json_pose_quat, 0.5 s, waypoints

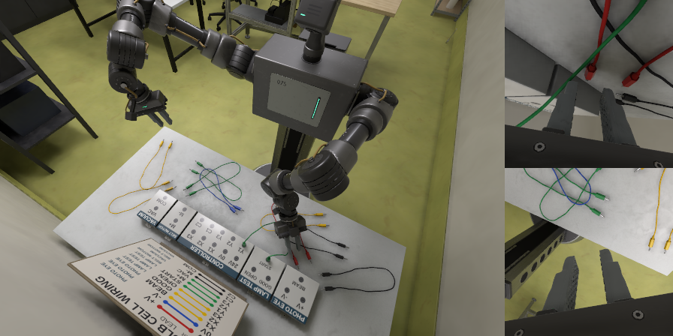R 406 -397 332, -19 21 -96, 50 -82 -27, 26. L 524 211 53, 51 49 -71, -70 72 0, 26. Base. Camera 787 137 946, -49 -22 -84, -45 89 3
{"right": {"position": [0.406, -0.397, 0.332], "rotation": [0.127, -0.953, -0.269, 0.061], "gripper": 0.026}, "left": {"position": [0.524, 0.211, 0.053], "rotation": [0.354, -0.349, 0.856, 0.143], "gripper": 0.026}, "base": [0.000, 0.000, 0.000]}

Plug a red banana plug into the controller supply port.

{"right": {"position": [0.406, -0.396, 0.332]}, "left": {"position": [0.547, 0.235, 0.020], "rotation": [0.351, -0.355, 0.853, 0.150]}}
